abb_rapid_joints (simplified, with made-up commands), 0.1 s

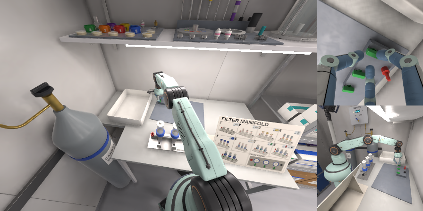R joints 15 68 36 -3 64 30, 706 -207 80, 12 -10 -99, 71 -69 16, 26, tips 0 -21 146, 19 11 146, -18 10 146. Torso joints 318. Base. Camera 40 170 724, 63 -35 -69, -48 -87 0
MoveAbsJ [14.9,67.5,36.2,-3.3,64.1,30.4], v10, fine, tool0;
g_MoveTo 26.1;
Set_thumb [0.0,-21.1,146.3];
Set_index [18.7,10.8,146.5];
Set_middle [-17.9,10.2,146.2];
Set_torso [318.0];
Set_base [0.0,0.0,0.0];

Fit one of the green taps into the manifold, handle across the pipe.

MoveAbsJ [15.1,69.5,34.3,-3.2,64.0,30.2], v80, fine, tool0;
Set_thumb [0.0,-20.6,146.3];
Set_index [18.0,10.4,146.7];
Set_middle [-17.8,10.0,146.2];
Set_base [0.1,-0.1,0.0];
